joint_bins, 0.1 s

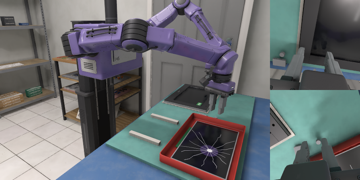R joints 102 -1 59 54 -35 -85 -1, 595 11 59, 1 2 -100, 95 -30 0, 28. L joints 140 30 11 103 -29 -55 -51, 499 310 60, -1 0 -100, -100 -4 1, 44. Torso joints 713. Base. Camera 738 -745 400, -55 76 -35, 81 59 -1

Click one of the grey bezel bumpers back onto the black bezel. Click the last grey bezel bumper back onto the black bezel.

128 129 128 129 128 129 128 76 118 127 133 110 134 120 122 120 128 128 128 128
